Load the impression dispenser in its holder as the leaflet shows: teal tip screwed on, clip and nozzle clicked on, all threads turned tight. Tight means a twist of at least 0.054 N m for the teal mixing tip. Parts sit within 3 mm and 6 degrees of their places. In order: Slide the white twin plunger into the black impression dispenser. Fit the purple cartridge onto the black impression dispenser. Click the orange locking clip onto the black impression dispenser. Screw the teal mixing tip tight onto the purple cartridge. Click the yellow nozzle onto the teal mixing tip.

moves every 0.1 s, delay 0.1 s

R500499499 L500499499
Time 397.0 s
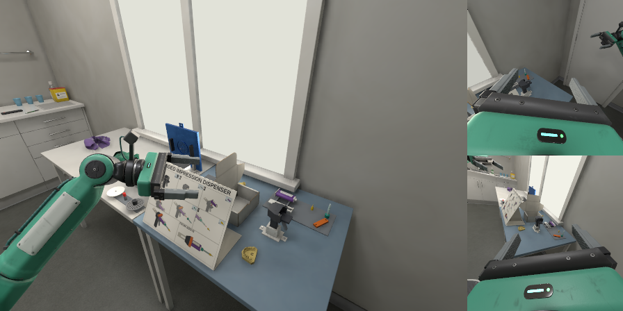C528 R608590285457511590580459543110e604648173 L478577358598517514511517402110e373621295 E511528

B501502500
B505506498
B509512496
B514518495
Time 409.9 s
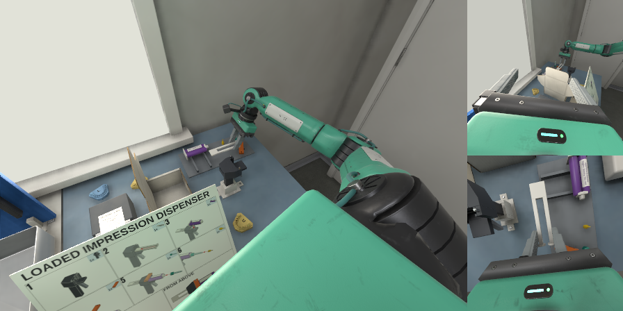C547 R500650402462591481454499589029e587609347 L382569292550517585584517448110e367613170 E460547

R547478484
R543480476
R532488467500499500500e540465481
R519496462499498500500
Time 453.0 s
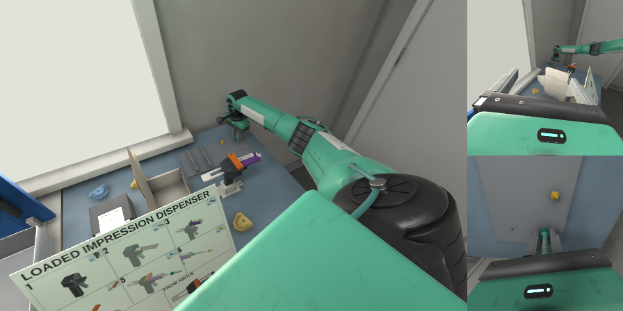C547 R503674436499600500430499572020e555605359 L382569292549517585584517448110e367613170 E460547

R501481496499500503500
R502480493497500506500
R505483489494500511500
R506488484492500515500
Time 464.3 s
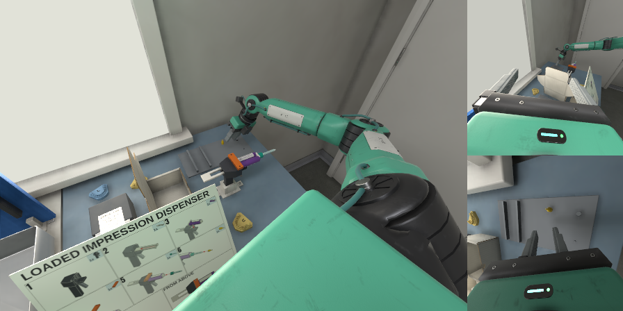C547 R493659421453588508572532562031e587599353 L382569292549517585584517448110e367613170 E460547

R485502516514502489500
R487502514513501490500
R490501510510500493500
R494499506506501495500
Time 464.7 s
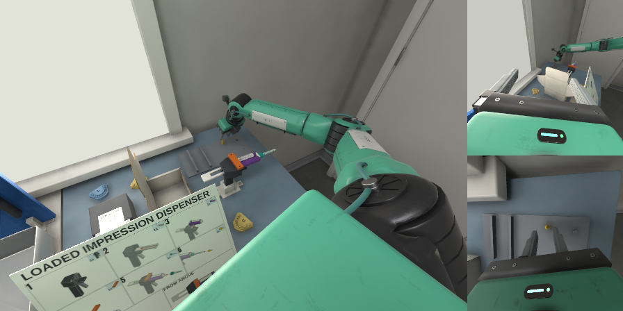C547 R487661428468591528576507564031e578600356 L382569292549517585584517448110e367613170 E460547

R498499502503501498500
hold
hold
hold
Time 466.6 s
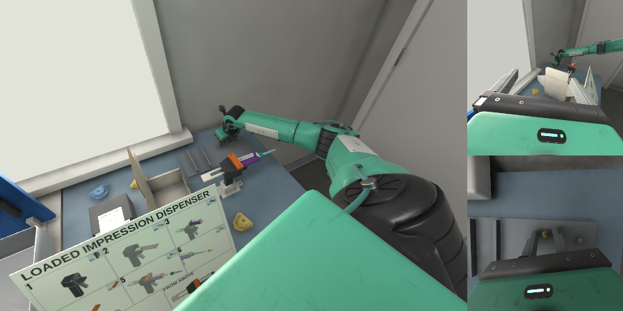C547 R485672430472590533577501564031e573605355 L382569292549517585584517448110e367613170 E460547

R500499499500500499497
R500498499500500499496
R500499499500500500497
hold
R501499499500500500497
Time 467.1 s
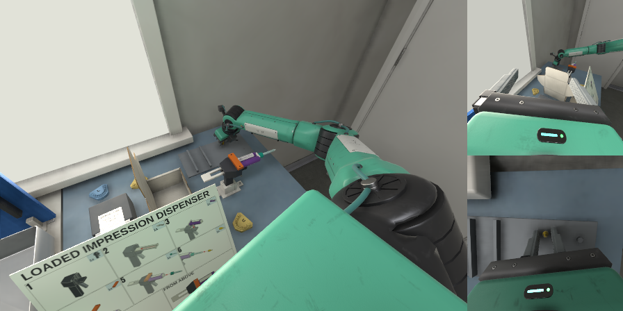C547 R485672430473590533577500564025e573605355 L382569292549517585584517448110e367613170 E460547

hold
R500498499501500500497
hold
R501499499500500500497
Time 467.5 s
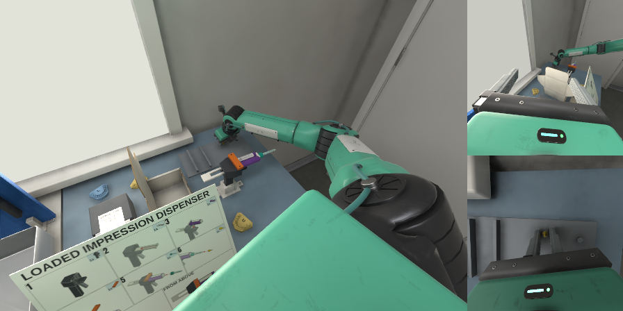C547 R485672430473590533577500564019e573605355 L382569292549517585584517448110e367613170 E460547

hold
R500499500500500500497
hold
R500499499500500500497
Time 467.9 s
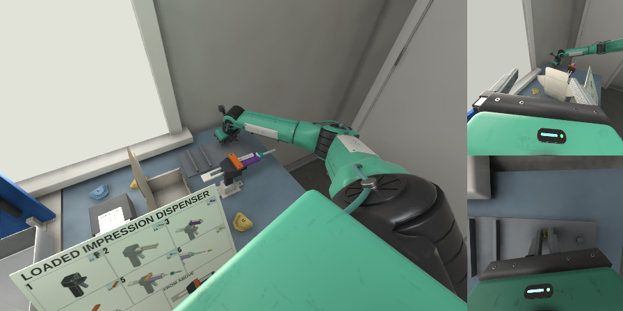C547 R485672430473590533577500564013e573605355 L382569292549517585584517448110e367613170 E460547

hold
hold
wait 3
R502493499500500501500
R503488498499500502500
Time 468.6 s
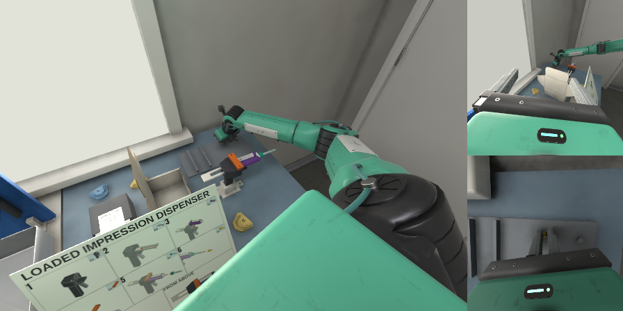C547 R485672430473590533577500564012e573605355 L382569292549517585584517448110e367613170 E460547

R508485495495501506500
R514486492492502510500
R519488491490503512500
R520490489489503513500
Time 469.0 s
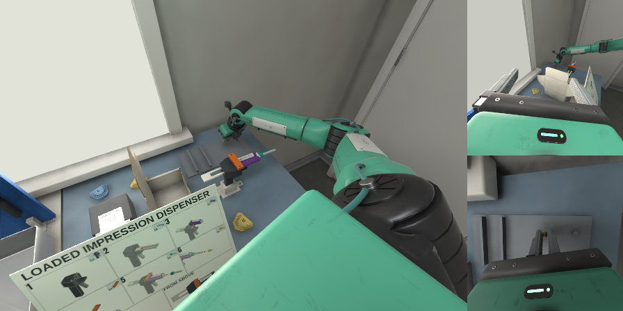C547 R489667428464589526577513562012e579603355 L382569292550517585584517448110e367613170 E460547

R522491488488503514500
R522491488488503515500
R523491488488503515500
R524492488488503514500
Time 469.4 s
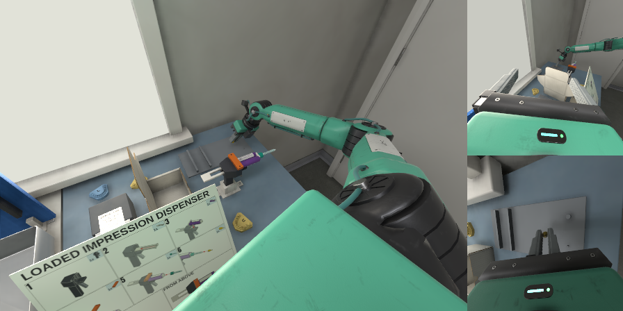C547 R498663423447584513575539554012e590600350 L382569292550517585584517448110e367613170 E460547

R525492488488503514500
R526492488489503514500
R527491487489503514500
R528491486488503515500
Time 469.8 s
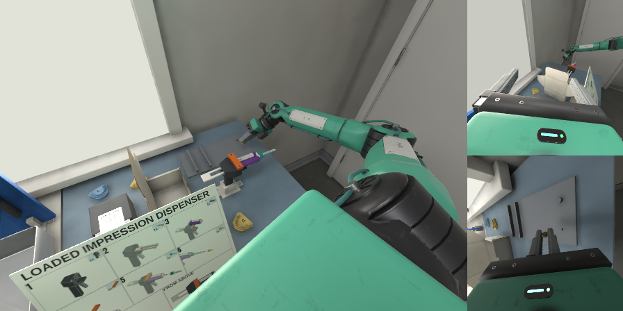C547 R509660419431572503566562542012e600598345 L382569292550517585584517448110e367613170 E460547

R528491485488503515500
R529490485488503514500
R530489484488503514500
R530489483488503514500
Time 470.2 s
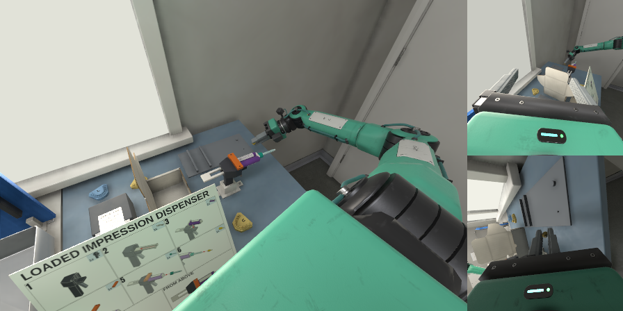C547 R521657413417556494553580527012e608596339 L382569292550517585584517448110e367613170 E460547

R530489482489503515500
R530487481489503515500
R528487479488503514500
R526487477488502514500
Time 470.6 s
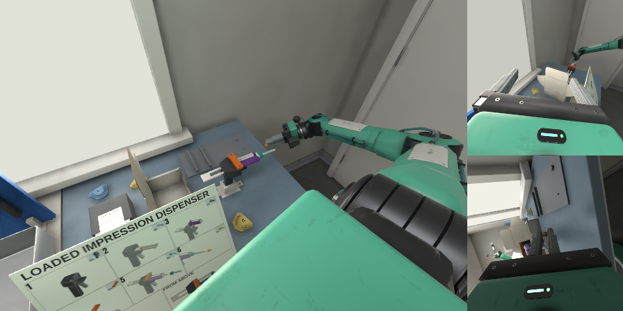C547 R534652406407536491535593510012e616593333 L382569292550517585584517448110e367613170 E460547

R522487476489502514500
R519487476489503514500
R515488477489503513500
R512490480490502512500
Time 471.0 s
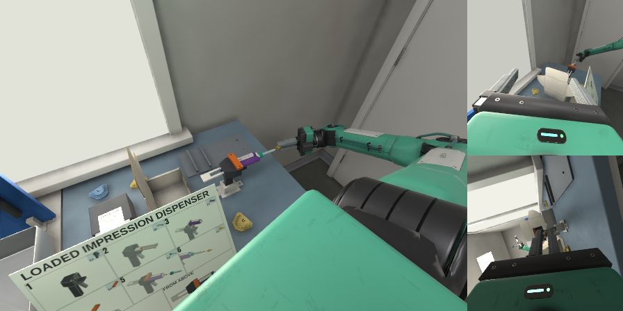C547 R544647397402515490516598492012e622591326 L382569292550517585584517448110e367613171 E460547

R508492485493501509500
R505494490496501506500
hold
hold
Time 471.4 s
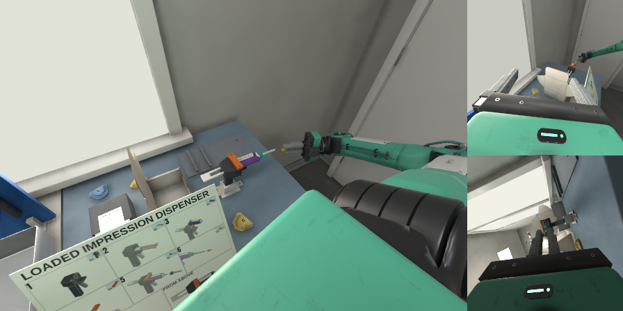C547 R547645391400503492504598483012e625593321 L382569292549517585584517448110e367613171 E460547

hold
hold
R496499500500500500494
R491500502500500500494
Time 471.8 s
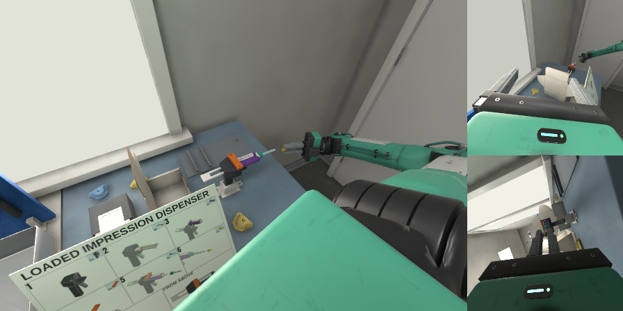C547 R547645392400503491504598483012e625593321 L382569292549517585584517448110e367613171 E460547

R487501503500500500494
R486501503
R488500500
R491499497
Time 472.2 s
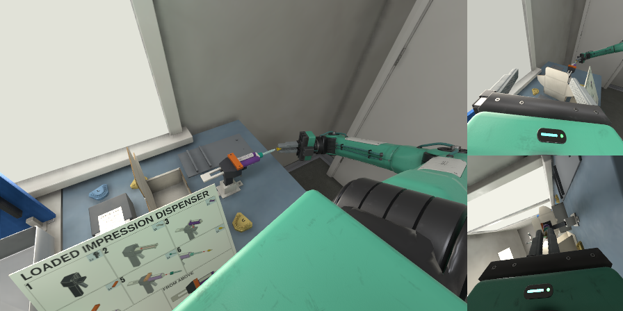C547 R541645393400503491504598483011e623595322 L382569292549517585584517448110e367613171 E460547

R493498495
R494497495
R494495494501500498500
R493493494502500496500
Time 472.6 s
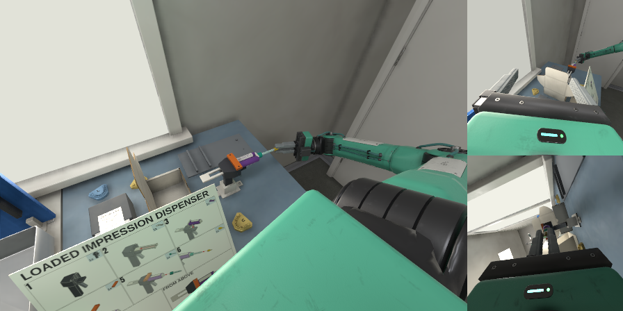C547 R539645392400503492504598483011e623596322 L382569292549517585584517448110e366613171 E460547

R491492493503500496500
R489494491502500497500
R487496490501499498500
R485497490
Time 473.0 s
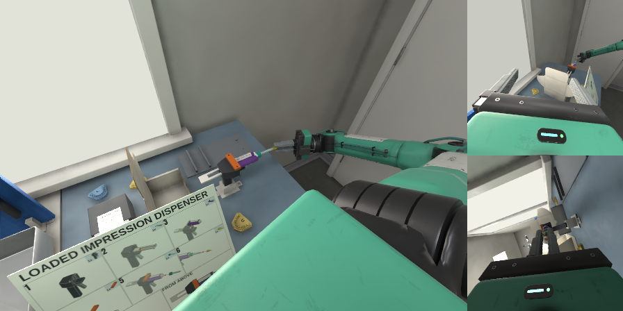C547 R537643391400508494509599486011e624590321 L382569292549517585584517448110e366613170 E460547

R486497490
hold
R493497493
R498498496
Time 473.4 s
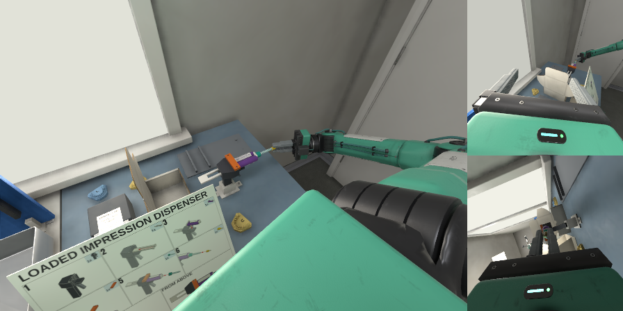C547 R535642390401508494509599486011e625590321 L381569292549517585584517448110e366613170 E460547

R500502498499498502500
R502505500498498504500
R503506501498499504500
R503505501498500503500
